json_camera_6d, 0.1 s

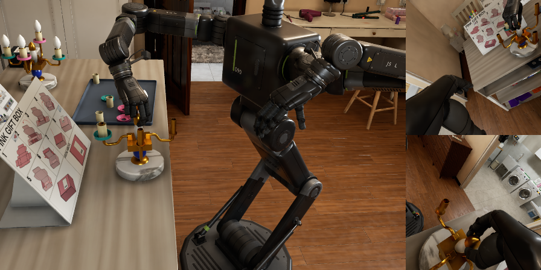R -203 -48 1220, -6 84 53, 63 45 -64, 18, tips 15 31 124, 25 62 125, 6 64 125, -10 40 59, -21 40 53. L 189 -20 947, -6 85 52, 97 -7 22, 96, tips 15 12 123, 21 -106 124, 4 -106 125, -13 -107 122, -28 -104 102. Base. Camera 1652, 5 -85 -52
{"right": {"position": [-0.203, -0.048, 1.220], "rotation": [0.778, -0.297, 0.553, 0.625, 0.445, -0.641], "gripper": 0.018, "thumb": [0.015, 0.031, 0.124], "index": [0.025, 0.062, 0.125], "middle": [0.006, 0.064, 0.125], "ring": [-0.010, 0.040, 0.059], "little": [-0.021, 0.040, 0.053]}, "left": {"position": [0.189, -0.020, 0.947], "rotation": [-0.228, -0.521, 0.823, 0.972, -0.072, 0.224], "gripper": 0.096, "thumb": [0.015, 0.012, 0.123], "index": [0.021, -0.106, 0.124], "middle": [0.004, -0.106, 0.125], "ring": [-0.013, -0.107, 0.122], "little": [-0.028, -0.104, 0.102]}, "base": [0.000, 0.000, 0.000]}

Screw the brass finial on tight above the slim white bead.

{"right": {"position": [-0.203, -0.048, 1.219], "rotation": [0.958, -0.106, 0.265, 0.280, 0.518, -0.808], "gripper": 0.003, "thumb": [0.018, 0.062, 0.110], "index": [0.022, 0.047, 0.119], "middle": [0.006, 0.050, 0.119], "ring": [-0.010, 0.041, 0.057], "little": [-0.021, 0.041, 0.051]}, "left": {"position": [0.189, -0.020, 0.946], "rotation": [-0.228, -0.521, 0.822, 0.972, -0.072, 0.224], "gripper": 0.096, "thumb": [0.015, 0.012, 0.123], "index": [0.021, -0.106, 0.124], "middle": [0.004, -0.106, 0.125], "ring": [-0.013, -0.107, 0.122], "little": [-0.028, -0.104, 0.102]}, "base": [0.000, 0.000, 0.000]}
